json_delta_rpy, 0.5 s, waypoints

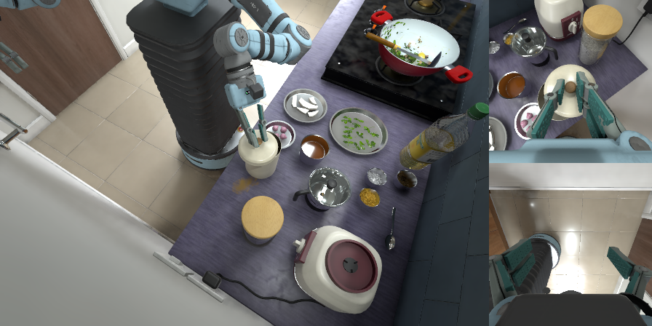R 520 -387 156, 0 0 -100, 0 -100 0, 120. L 388 522 210, 35 52 -78, 83 -55 1, 20. Camera 691 658 715, -39 -23 -89, -50 87 0

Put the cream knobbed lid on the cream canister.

{"right": {"position": {"x": 0.7, "y": -0.3, "z": -0.4}, "rotation": {"roll": -0.1, "pitch": -0.1, "yaw": 0.0}}, "left": {"position": {"x": -30.2, "y": 2.9, "z": -15.0}, "rotation": {"roll": -1.0, "pitch": 1.0, "yaw": 4.4}, "grip": 0.10}}
